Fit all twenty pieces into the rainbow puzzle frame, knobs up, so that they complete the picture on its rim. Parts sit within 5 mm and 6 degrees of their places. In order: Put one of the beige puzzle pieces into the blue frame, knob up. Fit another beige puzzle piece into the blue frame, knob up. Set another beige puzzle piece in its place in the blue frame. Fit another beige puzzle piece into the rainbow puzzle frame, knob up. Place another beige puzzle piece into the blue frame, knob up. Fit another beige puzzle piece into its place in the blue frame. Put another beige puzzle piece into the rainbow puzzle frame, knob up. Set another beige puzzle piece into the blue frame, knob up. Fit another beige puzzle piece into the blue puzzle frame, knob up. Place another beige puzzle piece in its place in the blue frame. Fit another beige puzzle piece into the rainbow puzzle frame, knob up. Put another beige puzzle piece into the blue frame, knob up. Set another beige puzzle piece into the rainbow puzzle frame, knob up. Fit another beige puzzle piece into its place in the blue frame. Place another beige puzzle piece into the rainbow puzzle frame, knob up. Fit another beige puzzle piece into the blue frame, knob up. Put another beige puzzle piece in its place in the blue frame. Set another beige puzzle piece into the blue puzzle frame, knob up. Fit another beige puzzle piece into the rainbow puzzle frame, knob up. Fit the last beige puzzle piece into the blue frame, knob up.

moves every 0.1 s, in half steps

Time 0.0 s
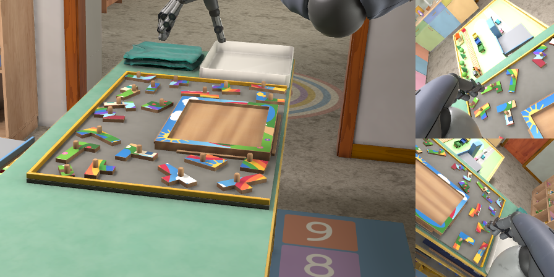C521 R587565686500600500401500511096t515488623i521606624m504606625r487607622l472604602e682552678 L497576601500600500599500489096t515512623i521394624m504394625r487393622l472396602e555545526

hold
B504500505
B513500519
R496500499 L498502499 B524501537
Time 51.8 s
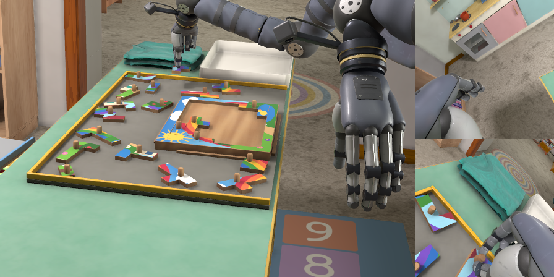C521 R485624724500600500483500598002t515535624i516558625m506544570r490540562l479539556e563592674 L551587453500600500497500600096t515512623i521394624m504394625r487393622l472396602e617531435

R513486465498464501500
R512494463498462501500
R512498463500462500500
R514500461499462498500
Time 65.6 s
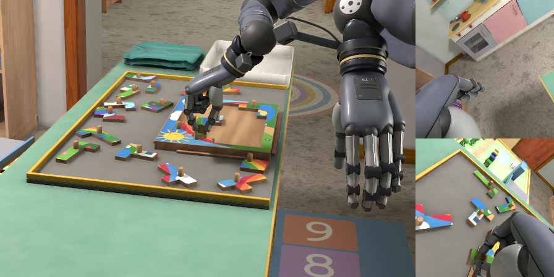C521 R506622593500600501401500515001t515536624i516560625m506543571r490540563l479539557e536575669 L551587453500600500497500600096t515512623i521394624m504394625r487393622l472396602e617531435

R598502543502516499500e533512528
R596504543502516499500e534514525
R591508540501514498500e535516521
R581512535501512498500e534516517
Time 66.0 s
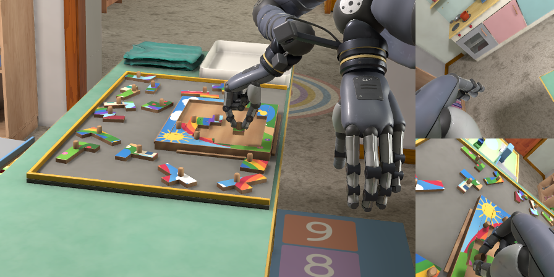C521 R526623602500600502403500526001t515536624i516560625m506543571r490540563l479539557e543578675 L551587453500600500497500600096t515512623i521394624m504394625r487393622l472396602e617531435

R557514525502508499500
R535514515502504499500
R516510506
hold
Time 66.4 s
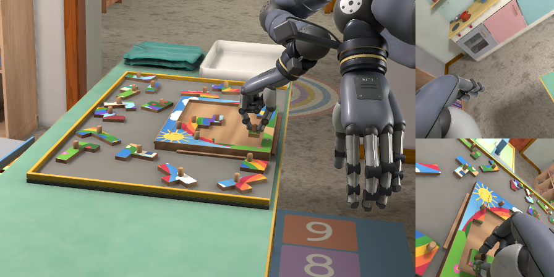C521 R533626605500600502404500529001t515536624i516560625m506543571r490540563l479539557e548580677 L551587453500600500497500600096t515512623i521394624m504394625r487393622l472396602e617531435

R500500500
hold
R500500500500502500500
R501508498501504498500
R503518497503504495500
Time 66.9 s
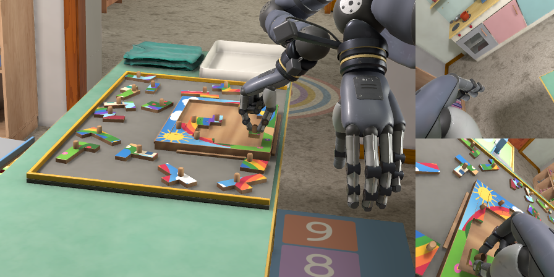C521 R533626605501600503405500530001t515536624i516560625m506543571r490540563l479539557e548581676 L551587453500600500497500600096t515512623i521394624m504394625r487393622l472396602e617531435

R501520498503502497500
R500516500
R500512500
R501510502
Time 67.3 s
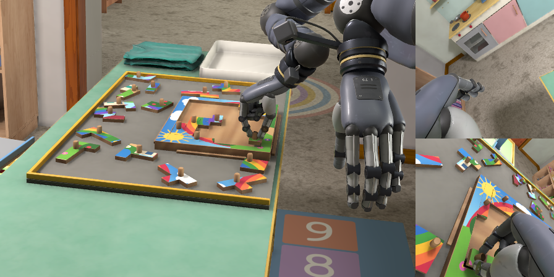C521 R533630605503600504405501531001t515536624i516560625m506543571r490540563l479539557e549582675 L551587453500600500497500600096t515512623i521394624m504394625r487393622l472396602e617531435

R502510499
R502510499
R501508498
R503508497
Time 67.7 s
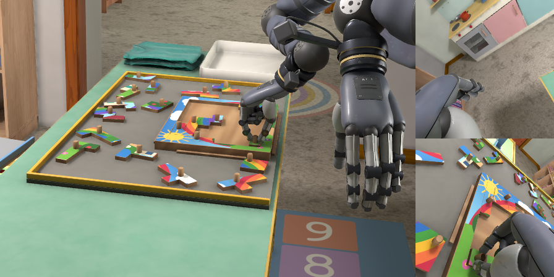C521 R534632605503600504405501531001t515536624i516560625m506543571r490540563l479539557e549583675 L551587453500600500497500600096t515512623i521394624m504394625r487393622l472396602e617531435

hold
R499502498
Ri500498500
hold
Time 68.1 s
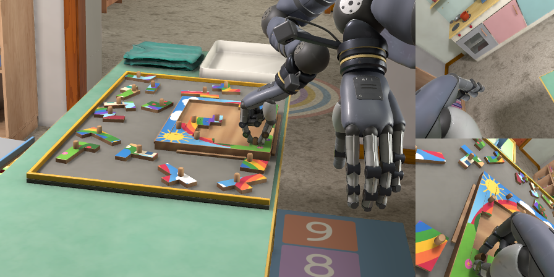C521 R534633604503600504405501531001t515536624i516561625m506543571r490540563l479539557e549583675 L551587453500600500497500600096t515512623i521394624m504394625r487393622l472396602e617531435

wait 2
Rt500501500
R502502499i500499500
Rt500499500i500501500
R500498500t500498500i500502500
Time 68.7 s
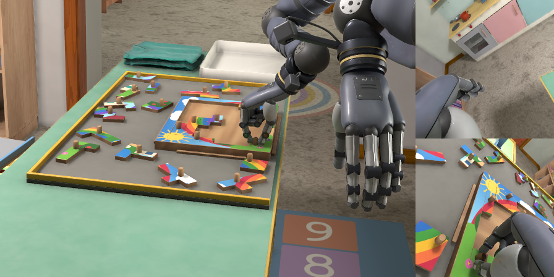C521 R534633604503600504405501531001t515536624i515561626m506543570r490540563l479539557e549583675 L551587453500600500497500600096t515512623i521394624m504394625r487393622l472396602e617531435

R500488500t500496500i500503500
R498480501t500495500i499505500
R494472500t500491500i499507500m500500502r500500501l500500501e487492498
R483466499500502500500t500492500i500505500r500500502l500500502e480488495
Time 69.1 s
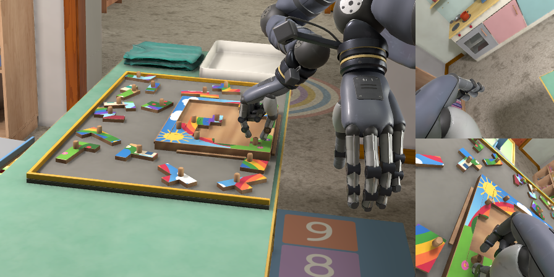C521 R533629604503600504405501531010t515530624i515566626m506543571r490540563l479539557e548582675 L551587453500600500497500600096t515512623i521394624m504394625r487393622l472396602e617531435

R461472495500504500500m500500502
R438482489498504501500m500500502r500500502
R421492485498506501500l500500501
R408498485499508502500
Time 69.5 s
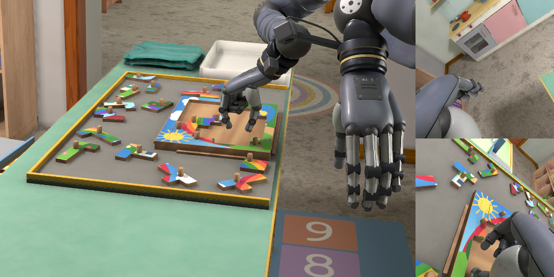C521 R521625602503600503406501534016t515525624i515569626m506543574r490540565l479539559e543580673 L551587453500600500497500600096t515512623i521394624m504394625r487393622l472396602e617531435

R404500484499508502500e467486480
R404500484498508501500e466486476
R404498484497508503500e469490473
R406500483497508503500e473492470
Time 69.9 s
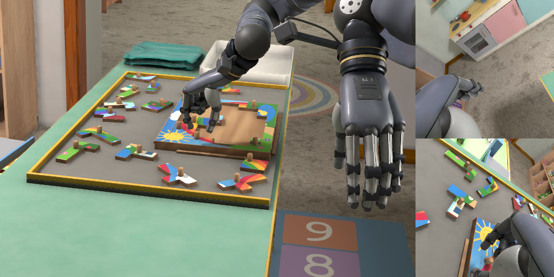C521 R500625598502600502408501540017t515525624i515569626m506543574r490540566l479539559e536578667 L551587453500600500497500600096t515512623i521394624m504394625r487393622l472396602e617531435

R406502483499508502500e472492467
R406506483499508502500
R411514486499506502500
R421522487499506502500
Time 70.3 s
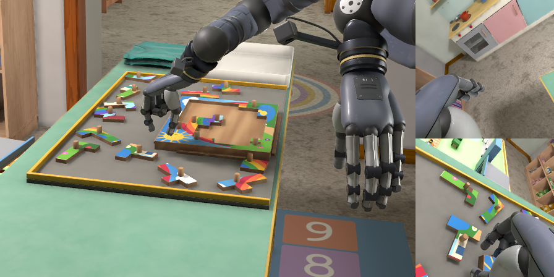C521 R481626595501600501411501545017t515525624i515569626m506543574r490540566l479539559e530577659 L551587453500600500497500600096t515512623i521394624m504394625r487393622l472396602e617531435

R443522491
R467518495499502502500
R485510498
hold
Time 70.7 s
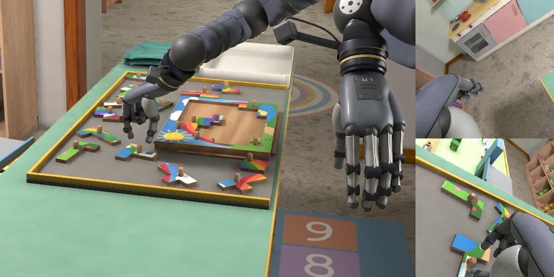C521 R470630593500600500412500547017t515525624i515569626m506543574r490540566l479539559e529577654 L551587453500600500497500600096t515512623i521394624m504394625r487393622l472396602e617531435

hold
hold
R502512499t500505500i500495500
R500524500
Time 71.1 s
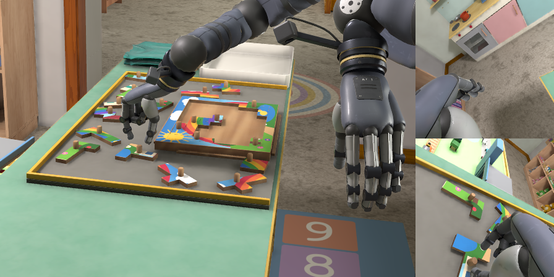C521 R470631593500600500412500547015t515526624i515568626m506543574r490540566l479539559e529578654 L551587453500600500497500600096t515512623i521394624m504394625r487393622l472396602e617531435

R500526500t500505500i500494500
R500522500t500504500i500494500e499502498
R502512499t500504500i500494500
R501502502t500504500i501494500
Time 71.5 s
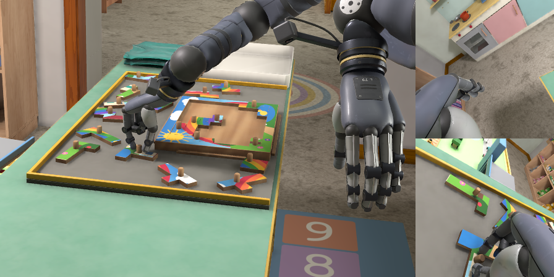C521 R470636593500600500412500547005t515532624i516561626m506543574r490540566l479539559e529579654 L551587453500600500497500600096t515512623i521394624m504394625r487393622l472396602e617531435

R501500502t500504500i501494500
Rt500505500i501494500
Rt500503499i500496499
Rt500504499i500496498m500500498r500500498l500500498
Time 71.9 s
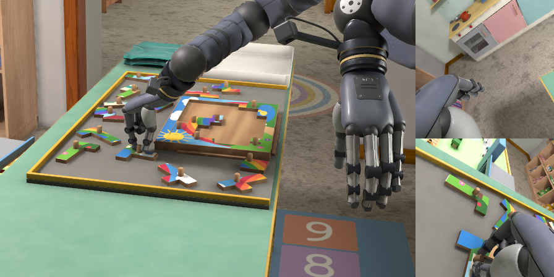C521 R470636593500600500412500547002t515534625i516557627m506543574r490540566l479539559e529578654 L551587453500600500497500600096t515512623i521394624m504394625r487393622l472396602e617531435

R500500500m500500497r500500497
R500492500t500503499l501500497
R500480500m500500498r500501498
R502466501500498500500i500497499l500501499
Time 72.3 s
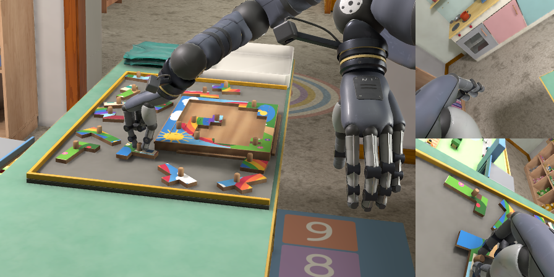C521 R470634593500600500412500547002t515533625i516557626m507543571r490540563l479539557e529578654 L551587453500600500497500600096t515512623i521394624m504394625r487393622l472396602e617531435

R505456503500494500500
R509454510500484500500
R515460515500476500500
R521472517500468500500t501502499
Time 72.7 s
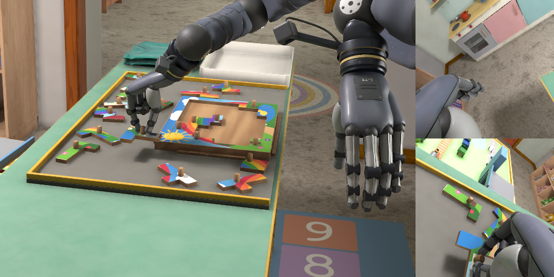C521 R472625595500600500407500537002t515534625i516557626m507544570r490541562l478540556e529574660 L551587453500600500497500600096t515512623i521394624m504394625r487393622l472396602e617531435

R524486518500464500500
R524496520499462498500e521474558
R525498522499462498500e522472556
R524498520500462500500e524474554
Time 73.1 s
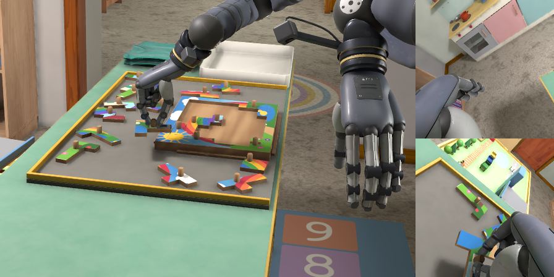C521 R478622599500600500400500510002t515533624i516557626m507544570r490541562l478540556e533569672 L551587453500600500497500600096t515512623i521394624m504394625r487393622l472396602e617531435

R526502519498462501500e527474551
R524500520498462501500
R524500520500462500500
R525500522499462498500i500498499r500500501
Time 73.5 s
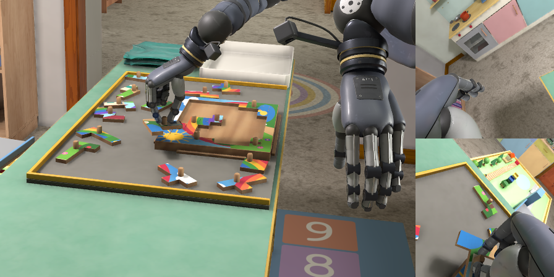C521 R483623604500600500402500481002t515533624i516557626m507544570r490541562l478540556e539563683 L551587453500600500497500600096t515512623i521394624m504394625r487393622l472396602e617531435

R525500522499464498500
R524500520500464500500
R524500518498462501500
R523500521498462501500
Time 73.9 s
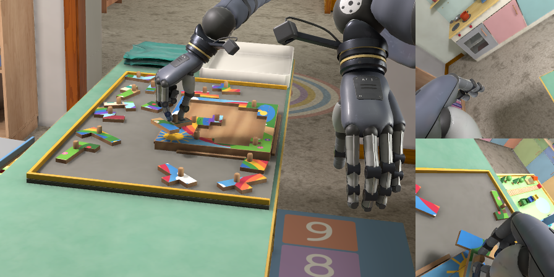C521 R489623608500600500411500454002t515533624i516557625m507544570r490541563l478540556e545557691 L551587453500600500497500600096t515512623i521394624m504394625r487393622l472396602e617531435

R523498521500462500500
R524498520500462500500
R524500520499462498500
R524500520499462498500
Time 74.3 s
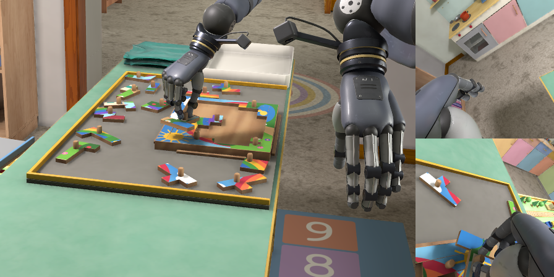C521 R494623613500600500428500430002t515533624i516557625m507544570r490541563l478540556e549550696 L551587453500600500497500600096t515512623i521394624m504394625r487393622l472396602e617531435

R524500520500462500500
R525500522500462500500
R525500522500462500500
R524500520500462500500
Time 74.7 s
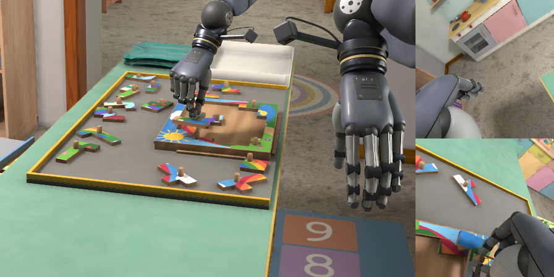C521 R499623617500600500451500413002t515533624i516557625m507544570r490541563l478540556e553545699 L551587453500600500497500600096t515512623i521394624m504394625r487393622l472396602e617531435

R524500520500462500500
R524500520499460498500
R524500520499460498500
R524500518500462500500
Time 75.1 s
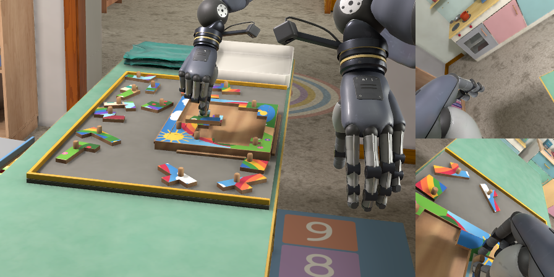C521 R505623622501600500478500402002t515533624i516557625m507544570r490541563l478540556e555544701 L551587453500600500497500600096t515512623i521394624m504394625r487393622l472396602e617531435

R526500519500462500500
R526500519500460500500
R524500520500462500500
R523500521500462500500
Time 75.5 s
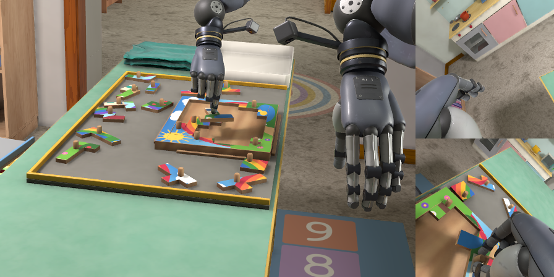C521 R510623626500600500507500400002t515533624i516557625m507544570r490541563l478540556e556543701 L551587453500600500497500600096t515512623i521394624m504394625r487393622l472396602e617531435

R524500520500462500500
R524500520500462500500
R524500520502462499500
R524500520502462499500
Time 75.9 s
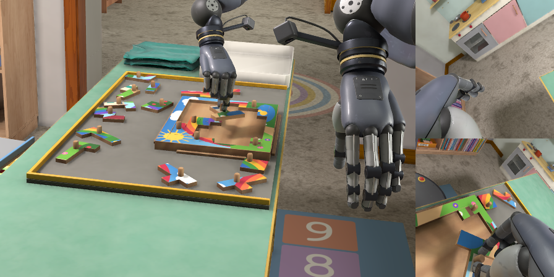C521 R516623630500600500535500406002t515533624i516557625m507544570r490541563l478540556e556543701 L551587453500600500497500600096t515512623i521394624m504394625r487393622l472396602e617531435

R524500520500462500500e493496498
R524500520499462498500
R523500521501462498500
R524500520502462499500
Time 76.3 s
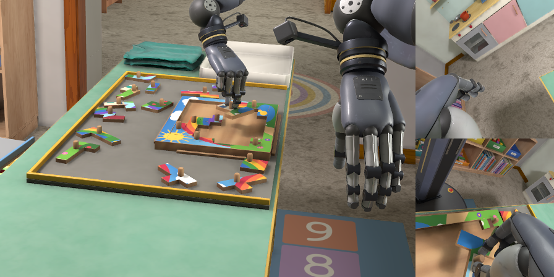C521 R521623635501600500561500421002t515533624i516557625m507544570r490541563l478540556e555543701 L551587453500600500497500600096t515512623i521394624m504394625r487393622l472396602e617531435

R524500520500462500500
R524500520500462500500
R524500518500462500500
R526500518500464500500
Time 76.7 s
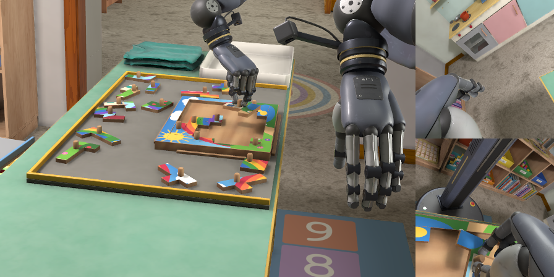C521 R525623639500600500579500438002t515533624i516557625m507544570r490541563l478540556e554543701 L551587453500600500497500600096t515512623i521394624m504394625r487393622l472396602e617531435

R524502520502464499500
R522506519502466499500
R519510515499468498500
R514512513500478500500
